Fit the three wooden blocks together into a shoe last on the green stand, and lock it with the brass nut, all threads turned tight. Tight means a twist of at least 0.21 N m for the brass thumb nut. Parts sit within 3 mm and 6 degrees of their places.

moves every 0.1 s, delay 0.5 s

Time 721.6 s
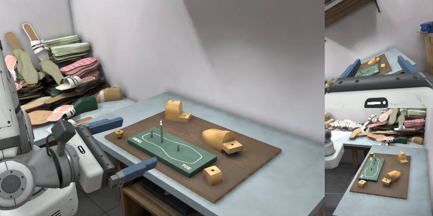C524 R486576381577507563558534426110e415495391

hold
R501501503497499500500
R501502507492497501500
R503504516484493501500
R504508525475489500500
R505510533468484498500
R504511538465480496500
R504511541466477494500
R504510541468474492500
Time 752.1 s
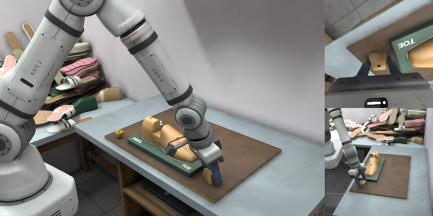C524 R532639437528595513461499592049e458508425

R478479528500522500500
R476480531500524500500
R473481534501526500500
R471482536501528500500
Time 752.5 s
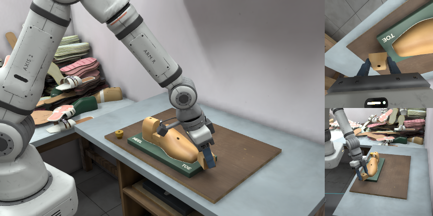C524 R526627444531595506479500598049e445500430

R471484537501529501500
R471486537500529501500
R471488536500528500500
R473492533500525500500
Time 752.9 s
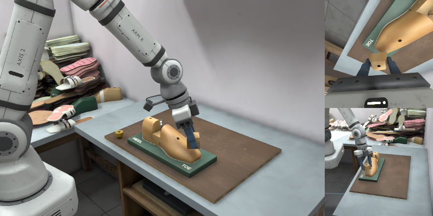C524 R516618456531595495511501599049e434496435

R478496527501521500500
R485502518501514501500
R491504510501508501500
R496503504500504500500
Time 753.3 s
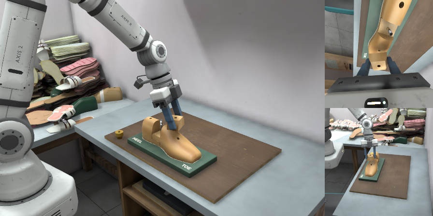C524 R504611472527595483550502587049e428495442

hold
hold
hold
R500504500
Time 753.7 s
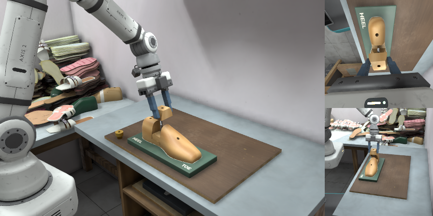C524 R495610482522595476570502571049e428496446

R500507500
R500507500
R500505500
R500505500500500501500
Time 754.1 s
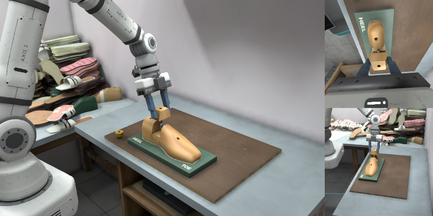C524 R495611482521595476572502569049e428497447

R500505500499500502500
R501506500498500502500
R501506500498500502500
R500506500
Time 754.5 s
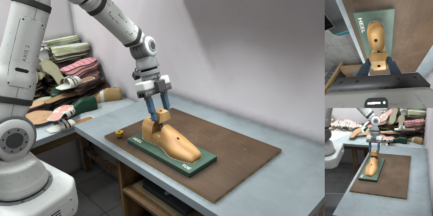C524 R495613482521595476572502569049e429497448

R500505500
R500506500
R500506500
R500504500
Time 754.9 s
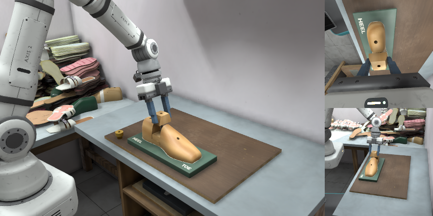C524 R495616482518595473572505569049e432499450

hold
hold
R500504500502500498500
R500507500503500497500
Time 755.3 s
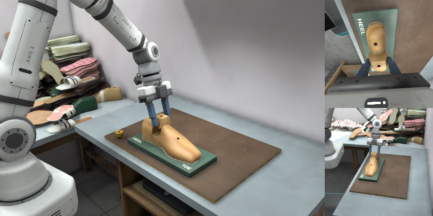C524 R495618482518595473572506569049e433499451

R500510500
R500511500500500499500
R500510500
R500508500
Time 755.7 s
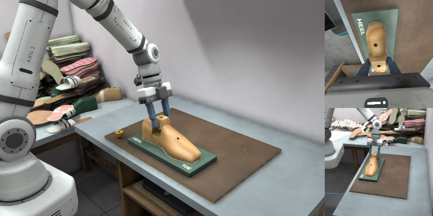C524 R495619482519595474572504569049e433499451

R500506500
R500505500
hold
hold
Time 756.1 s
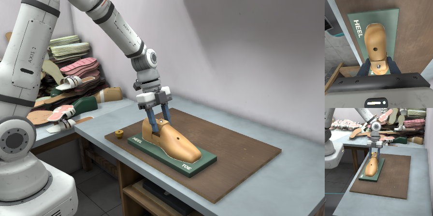C524 R495623482521595475572502569049e434500452

R500501500500500500515
hold
hold
hold
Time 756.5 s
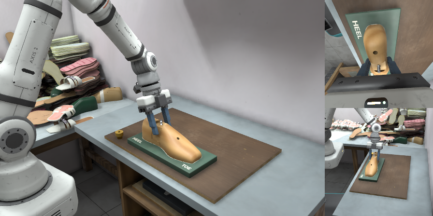C524 R495625482522595476572501569049e435501453

hold
hold
hold
hold
R499494500500499500500
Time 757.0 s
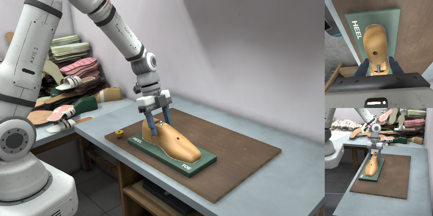C524 R495626482522595476572501569063e435501453

R497486502500497501500
R492476506501489501500
R488471510501479502500
R484473512500468502500
R482480513499461502494
R480488513497457502500
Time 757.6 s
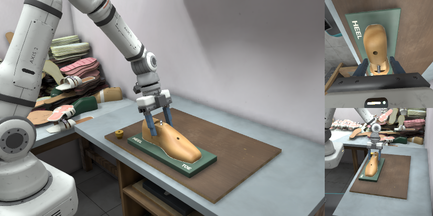C524 R495625482522595476572501570064e435501453

R480493512496456502500
R481498511495455502500
R481501511494455502500
R480503510492455501500
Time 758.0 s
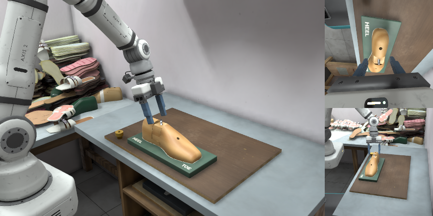C524 R489613486526595485542502591064e423495445

R480505510491456501500
R480506510491456502500
R480507509491456503500
R480509509491456503500
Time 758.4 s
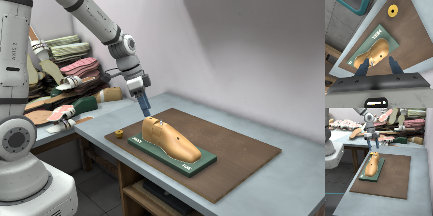C524 R481611491529596498479509597058e417492440

R480511508491456504500
R481512508491456505500
R481512507491456506500
R480513507491456507500
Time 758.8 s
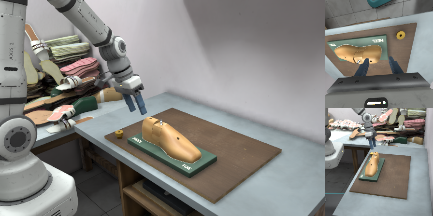C524 R473613496526597504425517564058e415492440

R480515507492458508500
R483515505494464508500
R487514504496471507500
R492513502498481505500
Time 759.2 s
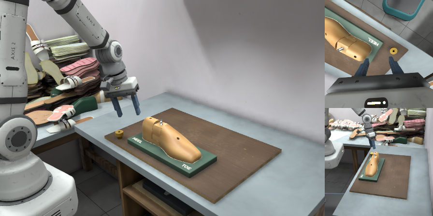C524 R464618499516599505401516504058e416493444

R496510501499490503500
R498506500
hold
R500500500500500500500
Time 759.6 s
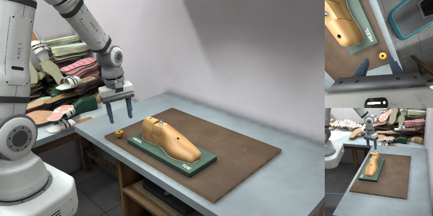C524 R457624501503600500414503449058e420495450

hold
R500501500
R500505500
R500509500
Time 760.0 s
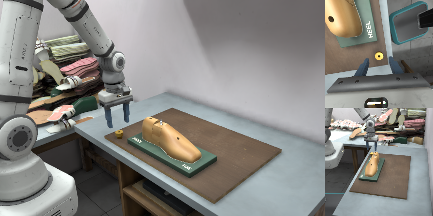C524 R455627502499600499422499438058e421496453

R500515499
R500518499
R500517500
R500514500
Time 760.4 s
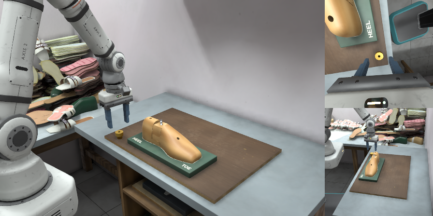C524 R455628502499600499422499438058e422497453

R499509500
R499505500
R500502500
hold
